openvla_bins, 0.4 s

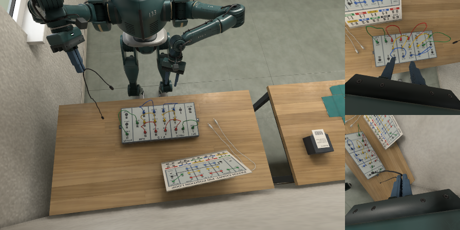R -311 -157 670, 18 82 54, -14 57 -81, 3. L -8 -168 1035, -15 75 65, -97 -24 5, 38. Base. Camera 1243, 4 -34 -94

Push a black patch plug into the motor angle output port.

128 128 128 128 128 128 14 128 128 128 128 128 128 89 129 127 128
